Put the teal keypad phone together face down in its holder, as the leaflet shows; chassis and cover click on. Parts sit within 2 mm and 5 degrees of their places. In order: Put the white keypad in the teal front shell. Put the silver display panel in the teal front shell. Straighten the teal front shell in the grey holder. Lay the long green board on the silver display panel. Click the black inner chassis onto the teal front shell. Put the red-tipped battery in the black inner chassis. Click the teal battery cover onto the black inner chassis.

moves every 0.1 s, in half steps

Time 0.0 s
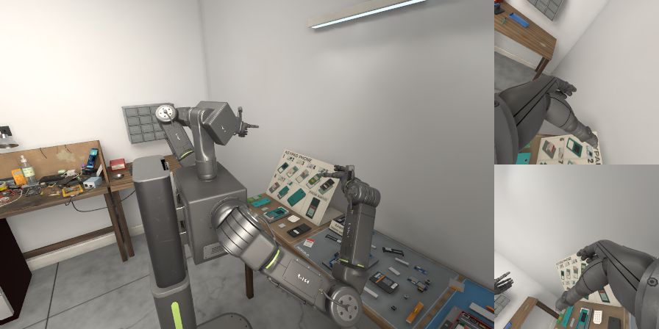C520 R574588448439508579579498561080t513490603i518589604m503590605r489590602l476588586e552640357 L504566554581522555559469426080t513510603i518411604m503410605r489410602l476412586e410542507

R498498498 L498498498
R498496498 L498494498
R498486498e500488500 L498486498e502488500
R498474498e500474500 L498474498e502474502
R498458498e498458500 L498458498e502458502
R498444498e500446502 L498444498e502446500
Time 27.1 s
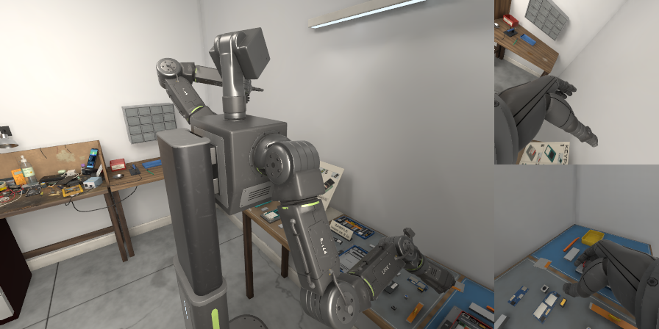C520 R639653382545579542568500427024t513514604i513565606m505536562r492534555l482532550e539618340 L510521555572522565569469434080t513510603i518411604m503410605r489410602l476412586e423497496

hold
hold
hold
R512498503
R531498508502500498500
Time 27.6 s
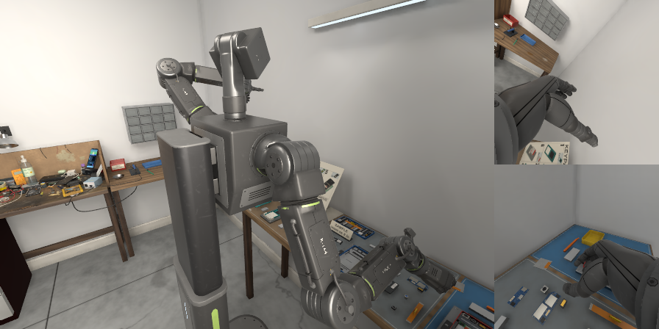C520 R640653383545579542568500427024t513514604i513565606m505536562r492534555l482532550e540618340 L509521555572522565569469434080t513510603i518411604m503410605r489410602l476412586e423497496

R561500514509498493500
R587502522513496487500
R604508528517494483500
R612514530517494481500e574488554
R600526525513494485500
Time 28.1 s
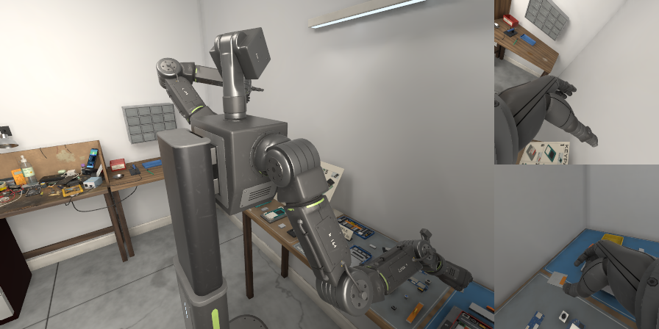C520 R658654387550571550570500429024t513514604i513565606m505536562r492534555l482532550e550618348 L510521555572522565569469434080t513510603i518411604m503410605r489410602l476412586e423497495

R579536520
R549540512
R523536508
R508524503500500500500
hold
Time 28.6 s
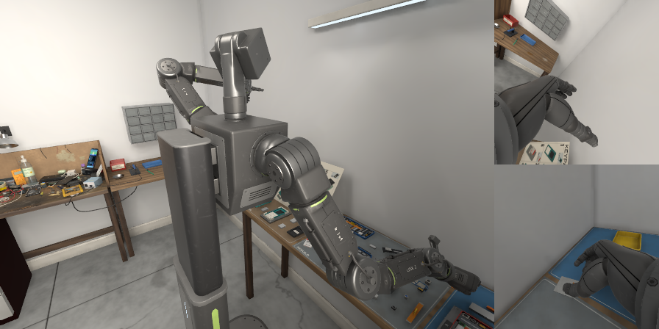C520 R666661390551568552571500430024t513514604i513565606m505536562r492534555l482532550e558616356 L510521555572522565569469434080t513510603i518411604m503410605r489410602l476412586e423497495

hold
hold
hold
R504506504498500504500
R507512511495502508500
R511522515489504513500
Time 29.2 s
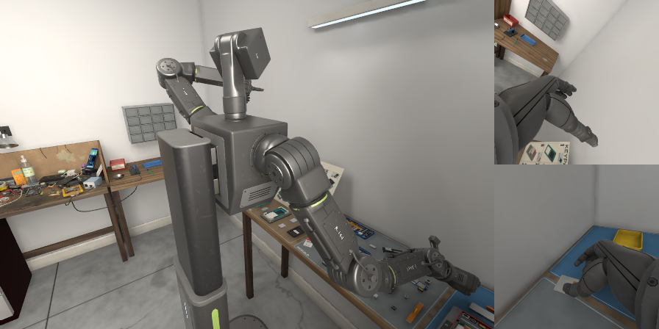C520 R667662390550570551571500430024t513514604i513565606m505536562r492534555l482532550e559615357 L510521555572522565569469434080t513510603i518411604m503410605r489410602l476412586e423497495

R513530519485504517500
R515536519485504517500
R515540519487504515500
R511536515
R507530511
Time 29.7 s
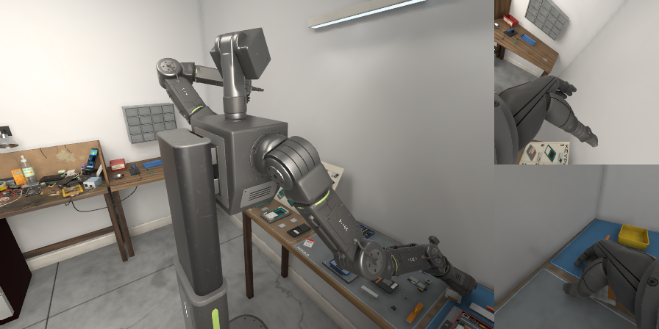C520 R670670394544578544569501428024t513514604i513565606m505536562r492534555l482532550e566612366 L510521555572522565569469434080t513510603i518411604m503410605r489410602l476412586e423497495

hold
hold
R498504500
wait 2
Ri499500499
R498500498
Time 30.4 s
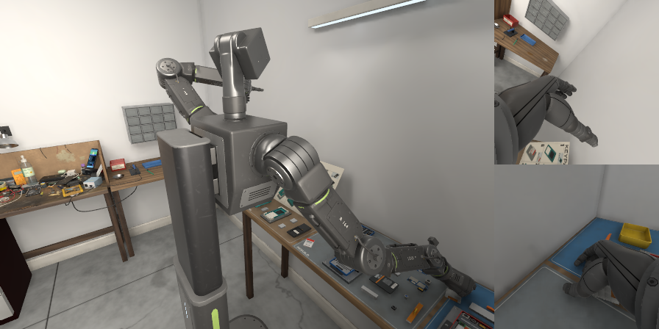C520 R670671394544579543569501428024t513514604i513565605m505536562r492534555l482532550e568611368 L509521555572522565569469434080t513510603i518411604m503410605r489410602l476412586e423497495

R498490498
R494476494502500498500t499499500i498500500
R489466487509500491500i499500500
R481460483513500485500
R476460476515500481500i501500500
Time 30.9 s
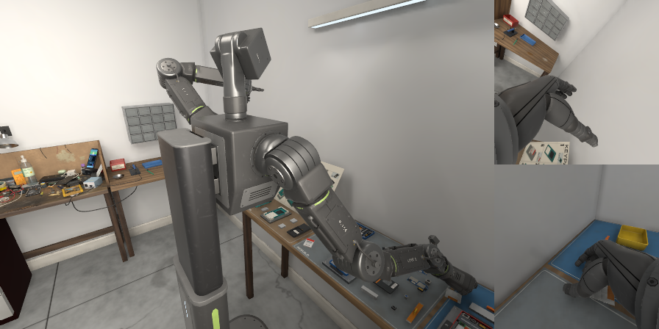C520 R669667393546576545569501428025t512513604i512565605m505536562r492534555l482532550e564614364 L510521555572522565569469434080t513510603i518411604m503410605r489410602l476412586e423497495

R476462474515500481500
R478470476
R481476483507500490500
R487484489
R492492493502500498500e495500486
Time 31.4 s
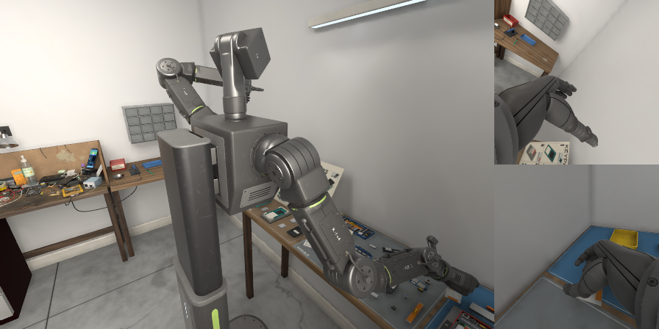C520 R665662390553569550569500428025t512513604i513565605m505536562r492534555l482532550e557617358 L510521555572522565569469434080t513510603i518411604m503410605r489410602l476412586e423497495

hold
hold
hold
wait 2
R498498500
R494498496
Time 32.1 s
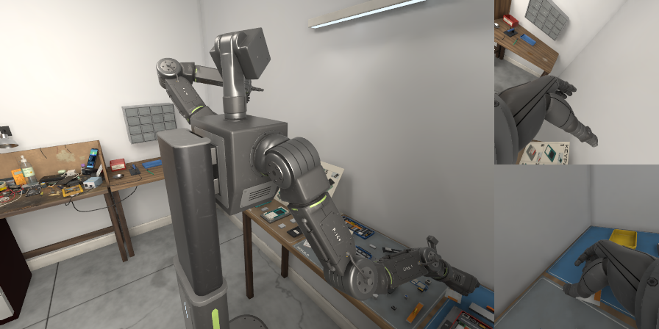C520 R665661389553568550569500428025t512513604i513565605m505536562r492534555l482532550e557617356 L510521555572522565569469434080t513510603i518411604m503410605r489410602l476412586e423497495

R489500491498500502500
R483504485491500507500
R483508485483500519500
R483514487474500528500
R487518489469502534500
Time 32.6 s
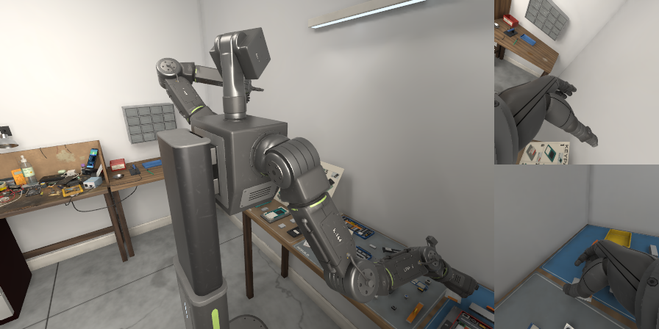C520 R662663387548575545569500427025t512513604i513565605m505536562r492534555l482532550e557616354 L510521555572522565569469434080t513510603i518411604m503410605r489410602l476412586e423497495

R487524489469500534500
R487530489474500530500
R489534491480500523500
R492536493
R494530498
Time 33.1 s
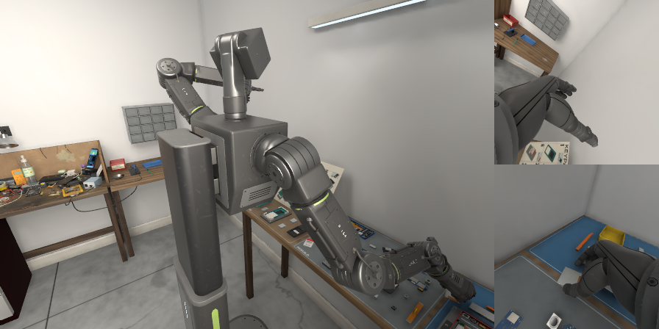C520 R660669385532589532568501427025t512513604i513565605m505536562r492534555l482532550e562614357 L510521555572522565569469434080t513510603i518411604m503410605r489410602l476412586e423497495

hold
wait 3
Rt500500501i500499501
hold
Rt500505500i500495500
hold
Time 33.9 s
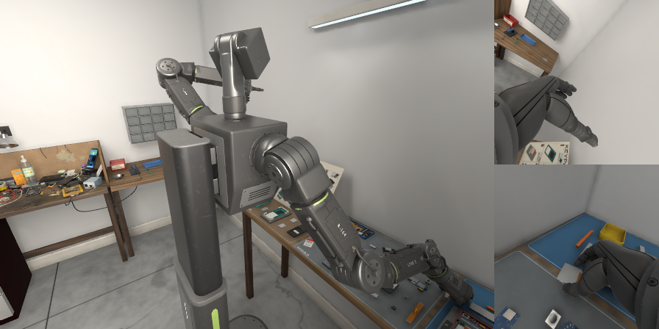C520 R659671385532590531569501427024t513514605i513565606m505536562r492534555l482532550e562614358 L509521555572522565569469434080t513510603i518411604m503410605r489410602l476412586e423497495

Rt500506500i500494500
Rt499505500
Rt499505500i499495500
Rt499504500i499494500
Rt500505499i500493499
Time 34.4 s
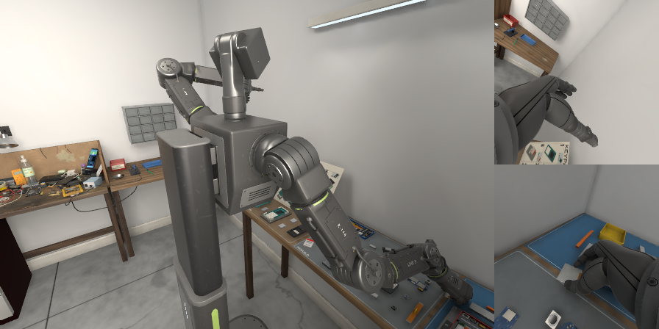C520 R659671385532590531568501427016t513520605i513561606m505536562r492534555l482532550e562614358 L509521555572522565569469434080t513510603i518411604m503410605r489410602l476412586e423497495

Rt500510498i501488498m500500498r500500498l500501498
Rt501513496i502484496m500500497l501500498
Rr500500497l501501498
R498494500m500500497l501501498
R498478498m500500497r499500498l501500498
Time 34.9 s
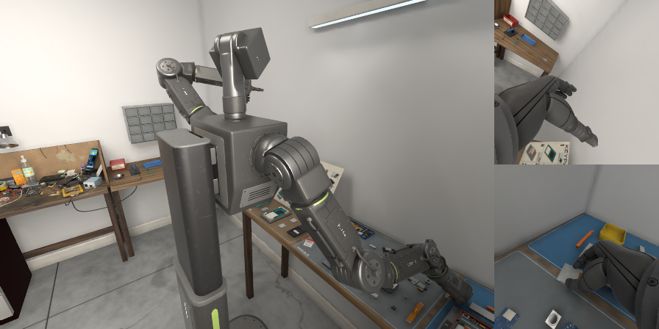C520 R659671385532590531568501427012t513523604i513558606m505537559r492534552l483534547e562614358 L510521555572522565569469434080t513510603i518411604m503410605r489410602l476412586e423497495

R486454495500506500500r499500498l500500498e490500473
R463428485500512500500t501508498i501491498m500500497r500500498l500500498e473506458
R431418477500518500500t500505499i500494499r500500498
R402422469500524500500t500507498i500493498r500501498l500501499
R388436464500522500500t500508498i501491498m500501499l500501499
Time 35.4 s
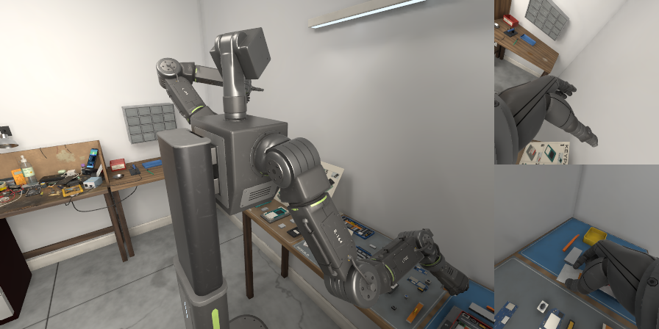C520 R649658382534590528561501421012t513522604i512558605m505537555r492535549l482534545e555616351 L510521555572522565569469434080t513510603i518411604m503410605r489410602l476412586e423497495

R386452464500518500500t500509498i501490498m500501499
R402468467500512500500t501511497i502489497m500501498r500501498l500501499e427510451
R422478472t501512497i502488497e443504458
R447488480
R469494488t501513497l500500499
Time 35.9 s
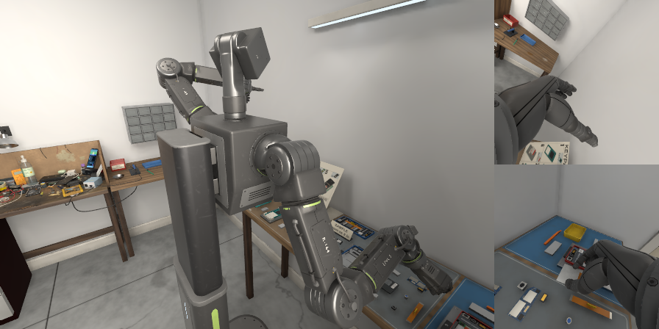C520 R633653377536590525556501417013t513522604i513557606m505538553r492536548l482535543e542618342 L510521555572522565569469434080t513510603i518411604m503410605r489410602l476412586e423497496

hold
Rt500509498i500491498
Rt501505499i500495499l500500501
Rm500500502r500500501
Rm500499503r500499502l501499502
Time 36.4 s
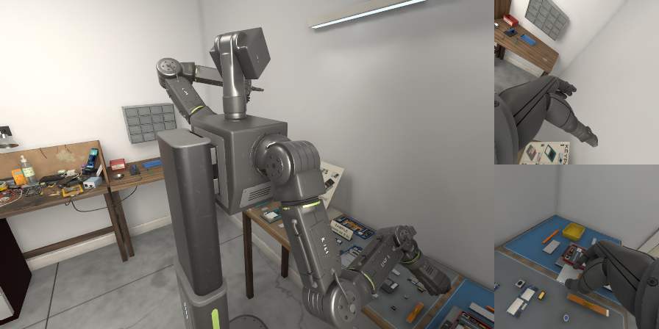C520 R632653376536590525556501417013t513522604i513558606m505538554r492536548l481535544e541618341 L510521555572522565569469434080t513510603i518411604m503410605r489410602l476412586e423497495

Rt500505499l501499502 B500501500
Rr500499502 B500506500
Rm500500501 B500512500
B499518500
B499524500
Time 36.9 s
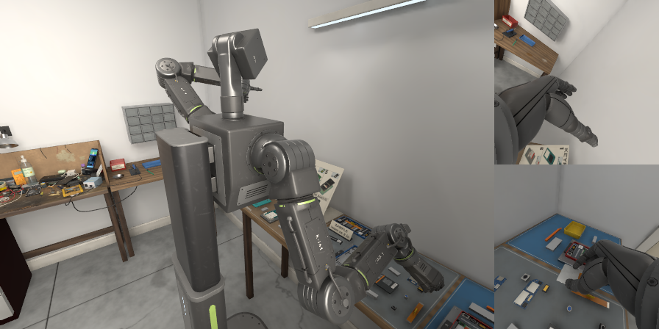C520 R629653381536590525556501417012t513522604i513558606m505537556r492534550l482534545e538618345 L507521559572522565569470434080t513510603i518411604m503410605r489410602l476412586e421497499

B499531500
B499536500
B499541500
B499546500
B498551500
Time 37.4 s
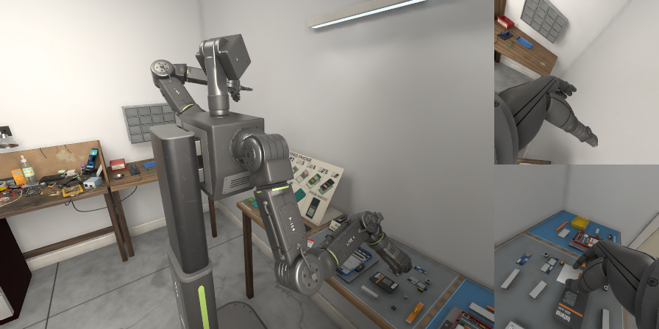C520 R617653398536590525556501417012t513522604i513558606m505537556r492534550l482534545e527618361 L495521577572522565569470434080t513510603i518411604m503410605r489410602l476412586e410497516

B498555500
B498559500
B498562500
B498564500
B498566500
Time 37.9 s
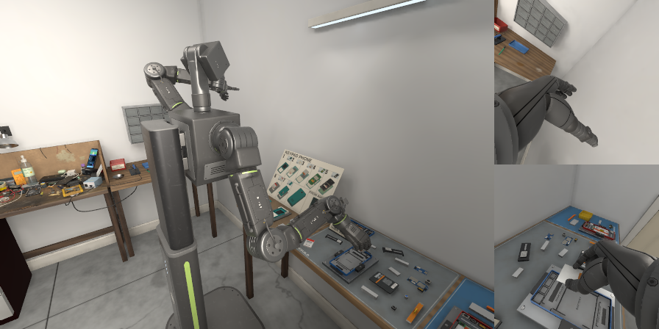C520 R599653426536590525556501417012t513522604i513558606m505537556r492534550l482534545e509618388 L476521604572522565569469434080t513510603i518411604m503410605r489410602l476412586e392497542

B498568500
B498570500
B498570499
B498570499
B498569500
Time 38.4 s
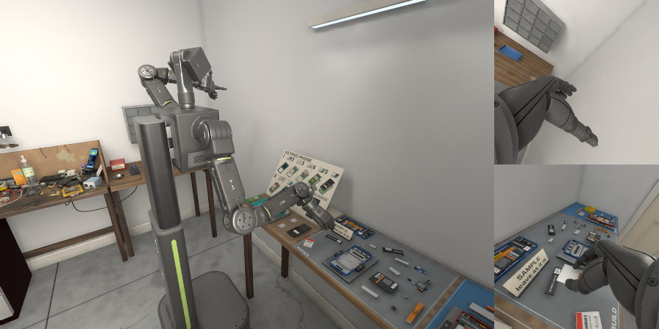C520 R578653457536590525556501417012t513522604i513558606m505537556r492534550l482534545e489618418 L456521635573522565569469434080t513510603i518411604m503410605r489410602l476412586e371497573

B498568500
B498566500
B498564500
B498561500
B498557500
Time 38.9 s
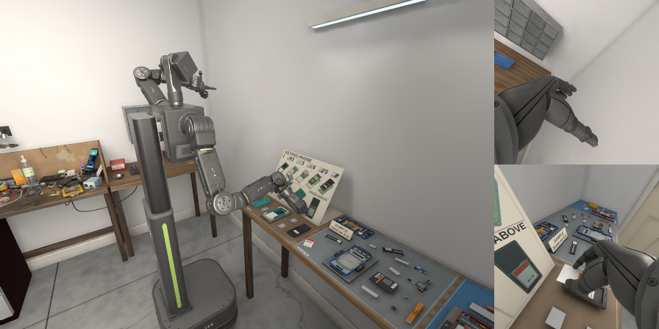C520 R559652485536590525556501417012t513522604i513558606m505537556r492534550l482534545e469618448 L437521664573522565569469434080t513510603i518411604m503410605r489410602l476412586e352497602

B498553500
B498549500
B499545500
B499540500
B499534500
